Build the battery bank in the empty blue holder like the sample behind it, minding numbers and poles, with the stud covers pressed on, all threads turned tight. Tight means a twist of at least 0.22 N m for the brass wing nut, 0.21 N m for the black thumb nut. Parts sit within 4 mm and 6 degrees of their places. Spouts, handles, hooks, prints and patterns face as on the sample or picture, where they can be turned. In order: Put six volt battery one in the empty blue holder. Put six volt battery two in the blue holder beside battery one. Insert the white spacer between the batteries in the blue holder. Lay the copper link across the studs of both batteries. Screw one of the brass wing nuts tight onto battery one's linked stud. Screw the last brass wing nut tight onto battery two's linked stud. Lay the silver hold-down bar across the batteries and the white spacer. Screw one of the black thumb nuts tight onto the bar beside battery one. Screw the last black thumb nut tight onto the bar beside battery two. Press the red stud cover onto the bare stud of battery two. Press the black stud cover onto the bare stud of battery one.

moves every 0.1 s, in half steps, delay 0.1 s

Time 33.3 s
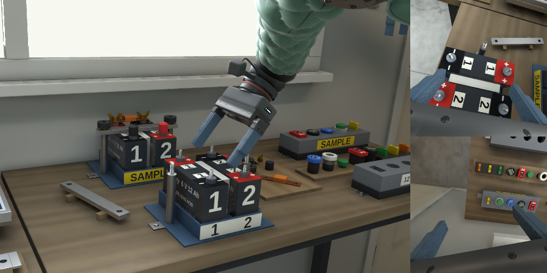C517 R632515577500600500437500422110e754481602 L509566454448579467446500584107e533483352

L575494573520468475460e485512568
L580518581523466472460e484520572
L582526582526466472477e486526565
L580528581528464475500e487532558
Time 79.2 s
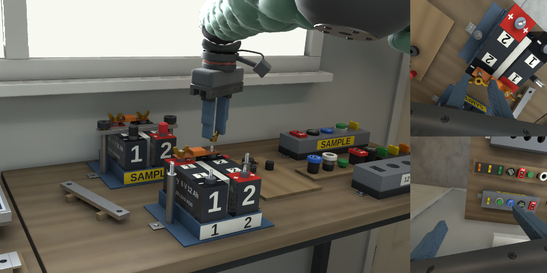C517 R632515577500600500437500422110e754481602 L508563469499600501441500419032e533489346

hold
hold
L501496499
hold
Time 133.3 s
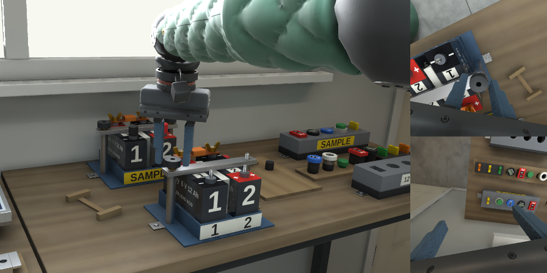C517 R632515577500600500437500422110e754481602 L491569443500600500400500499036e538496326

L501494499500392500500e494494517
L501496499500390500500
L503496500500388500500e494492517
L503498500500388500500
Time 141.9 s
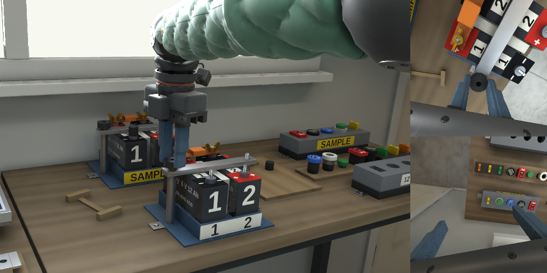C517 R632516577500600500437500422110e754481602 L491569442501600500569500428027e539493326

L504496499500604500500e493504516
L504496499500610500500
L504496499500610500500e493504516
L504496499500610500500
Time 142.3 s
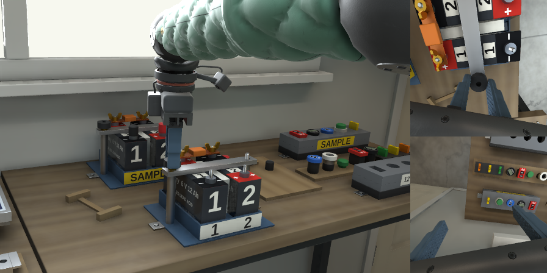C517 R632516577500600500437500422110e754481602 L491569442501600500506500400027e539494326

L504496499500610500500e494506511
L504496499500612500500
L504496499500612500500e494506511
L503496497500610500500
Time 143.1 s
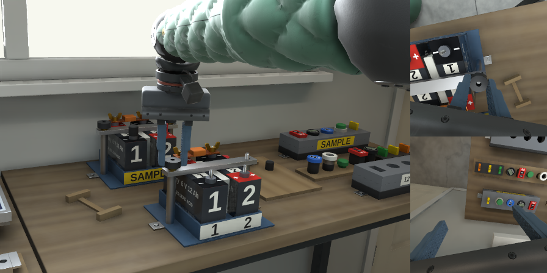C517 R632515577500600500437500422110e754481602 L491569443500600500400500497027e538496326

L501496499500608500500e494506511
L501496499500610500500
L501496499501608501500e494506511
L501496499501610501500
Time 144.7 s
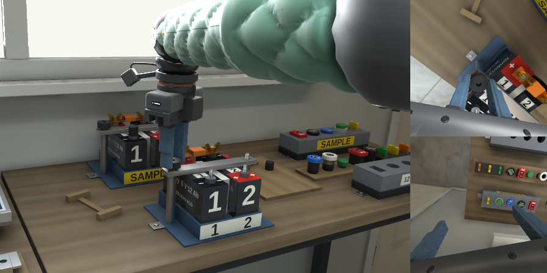C517 R632515577500600500437500422110e754481602 L491570442500600500550500587036e538500325

L503496500
L504488501
L506470503500498500500
L514458523500490500507e491480528
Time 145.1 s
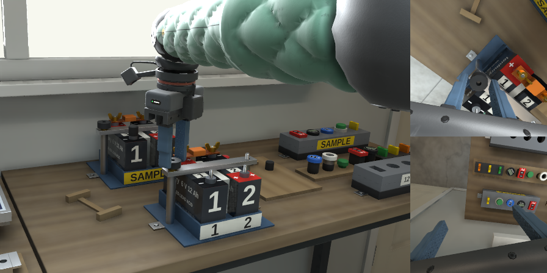C517 R631515577500600500437500422110e754481602 L491568442500600500550500586037e538500325

L531458554500480500500e483474554
L548470582500470500500e477472573
L555490598500464500500e474478588
L559502605500460500500e473482600
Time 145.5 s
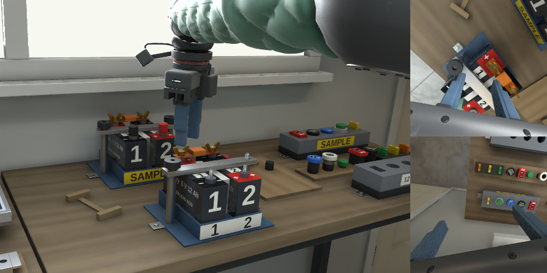C517 R632515577500600500437500422110e754481602 L498562456500600501535500594044e536495332

L557506604500460500500e475486603
L559504605500458500500e478486609
L560506606500458500500e481488612
L559506605501460501500e485490613
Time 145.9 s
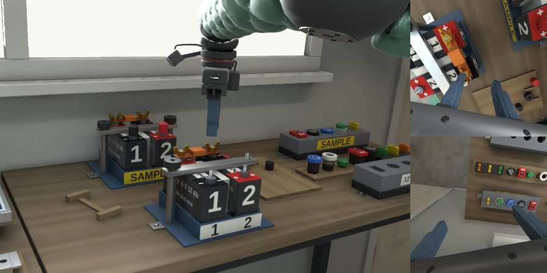C517 R632516577500600500437500422110e754481602 L510563478500600500505500600044e531490352

L557506604501460501500e491490613
L557506601500460500500e495494615
L559506605501458499500e499494622
L553514599501462499500
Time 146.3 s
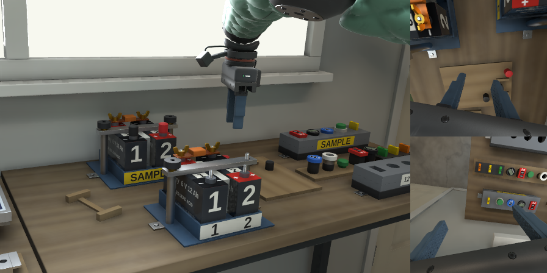C517 R632516577500600500437500422110e754481602 L522565501500600500475500597044e530487374

L549528589500466500500
L542550571500472500500e504526595
L527570547503480500500e501536569
L514572523503488500500e498540547
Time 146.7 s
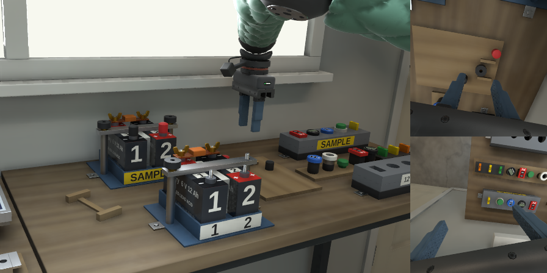C517 R632516577500600500437500422110e754481602 L532574520500600499453501588044e530488395

L506558506
L501532499
hold
L501500499
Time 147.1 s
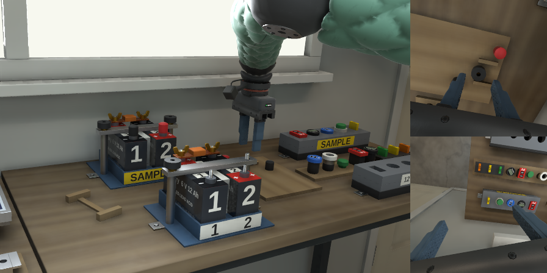C517 R632516577500600500437500422110e754481602 L533585522500600500450500586044e530493399

hold
hold
hold
hold
L497496494
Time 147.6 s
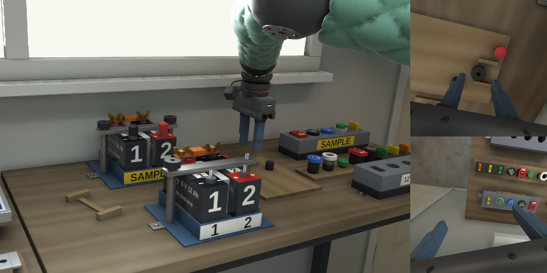C517 R632516577500600500437500422110e754481602 L533585522500600500450500586044e530494400

hold
hold
hold
L500510497500500500497
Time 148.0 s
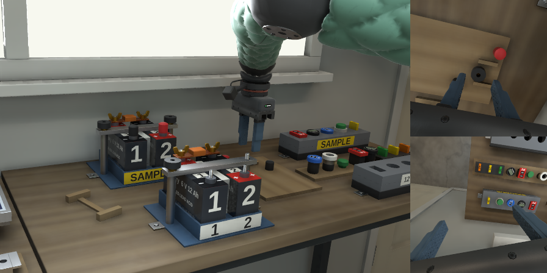C517 R632516577500600500437500422110e754481602 L533585522500600500450500586044e530494399

L501522496500500500497
L503530497
L501532499e500524523
L501528499e501518521
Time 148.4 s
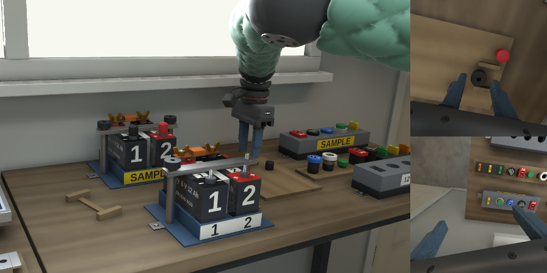C517 R632516577500600500437500422110e754481602 L533592522500600500450500586041e529497400

L501516499
L501506499
hold
L500498497500500500460
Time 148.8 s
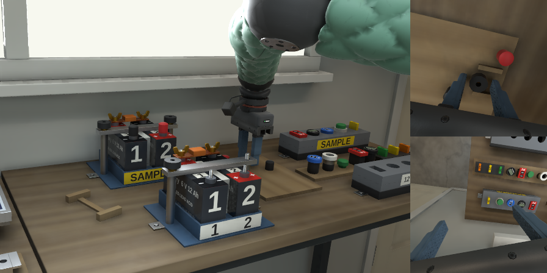C517 R632516577500600500437500422110e754481602 L533594522500600500450500586041e529498401

hold
hold
hold
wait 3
L501480496500498500500
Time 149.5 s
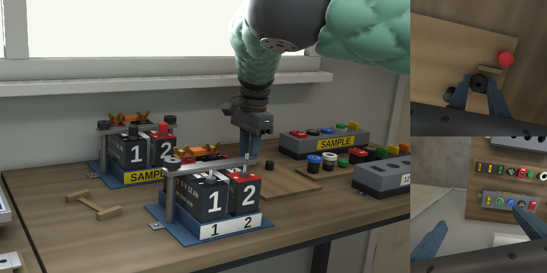C517 R632516577500600500437500422110e754481602 L533594522500600500450500586028e529498401

L500460492500494500500
L499438476500472500500
L496426456500446500500e502462467
L492432435500420500500e500462446
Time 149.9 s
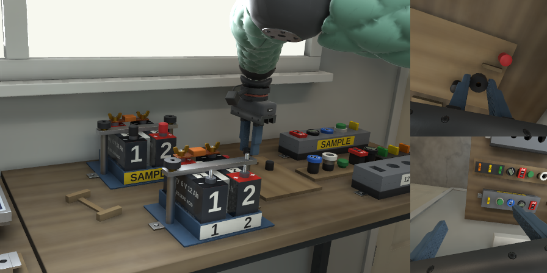C517 R632516577500600500437500422110e754481602 L533585519500600500437500578028e529494398

L491450422500402500500e500470438
L489464415500392500500e502474434
L489468415500392500500e503478435
L489468415499390499500e505480431
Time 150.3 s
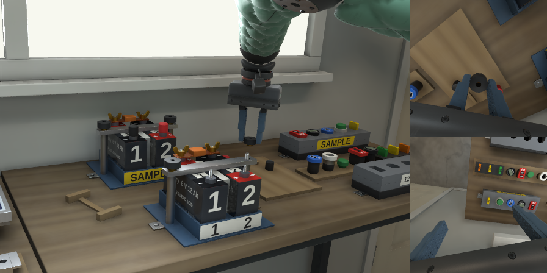C517 R632515577500600500437500422110e754481602 L531575503499600500402499517028e530485382

L489468415500390497500e507482431
L489468415500390500500e510482431
L491468417500392500500e512486432
L491468417500392500500e513486431
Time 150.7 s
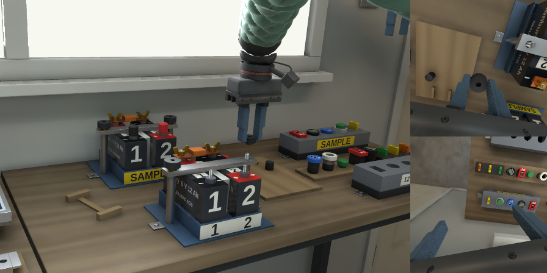C517 R632516577500600500437500422110e754481602 L528569485499600500420500440028e532480364

L491468417500390500500e515490432
L492470421499396499500e509518429
L492476432500410497500e506530438
L495494452500438500500
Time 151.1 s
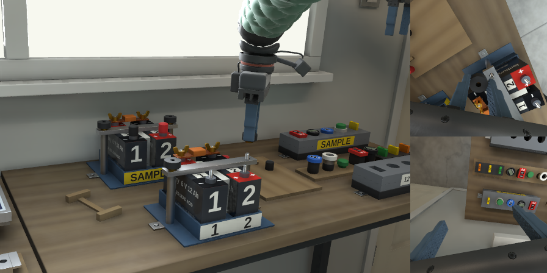C517 R632515577500600500437500422110e754481602 L526563468500600500486500401028e536479346

L496508473500466500500
L500510489500486500500
hold
hold
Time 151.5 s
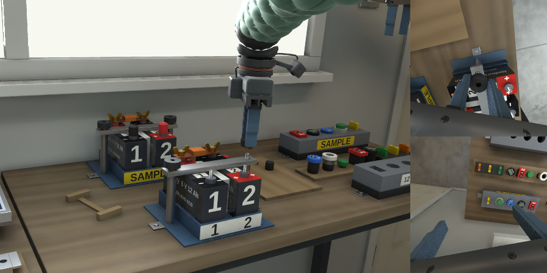C517 R632516577500600500437500422110e754481602 L525564462500600500509500400028e537482339

hold
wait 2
L504498501
hold
L503496500
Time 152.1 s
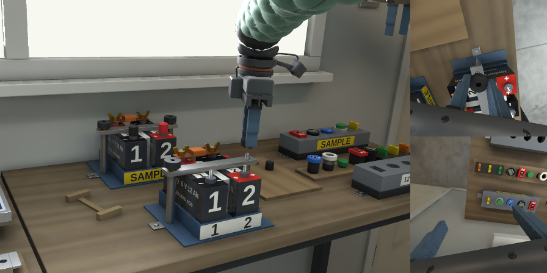C517 R632515577500600500437500422110e754481602 L526564463500600500509500400028e537482339

hold
hold
L501498499
L501500499
L501504499
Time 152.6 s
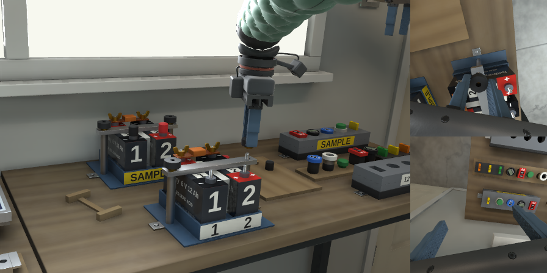C517 R632516577500600500437500422110e754481602 L526564463500600500509500400028e537482339

L501506499
L501508499
L501508499
L501508499
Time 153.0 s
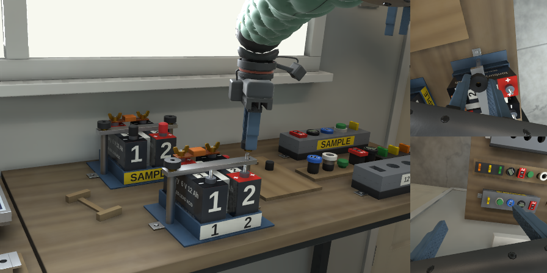C517 R632516577500600500437500422110e754481602 L526566463500600500509500400028e537482339

L501508499
L503508500
L503506500
L501502499
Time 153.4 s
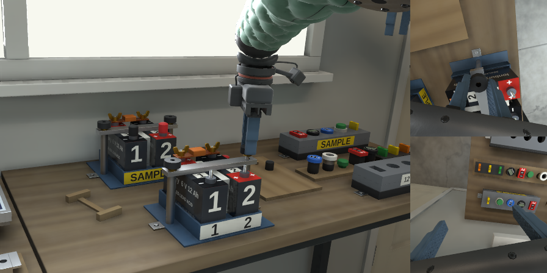C517 R632516577500600500437500422110e754481602 L526568463500600500509500400028e536483339

hold
hold
L501500499500546500500e496502513
L501500499500592500500
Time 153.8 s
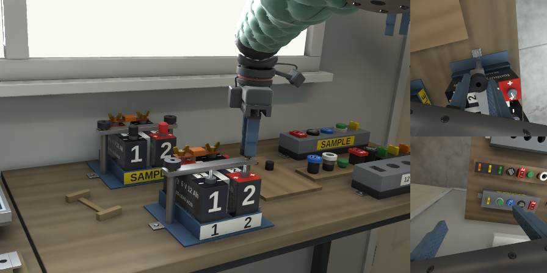C517 R632516577500600500437500422110e754481602 L526569463500600500505500400028e536484340

L501500499500612500500e493514510
L503500497500614500500
L503500497500614500500e494510511
L503500497500614500500
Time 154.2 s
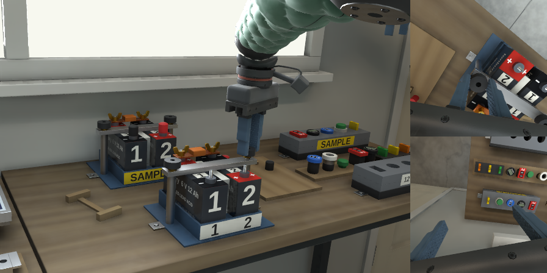C517 R632516577500600500437500422110e754481602 L526569463500600500431500427028e536486339

L501500499500614500500e493516510
L501500499500614500500e493514513
L501500499500614500500
L501500499500612500500e494510511
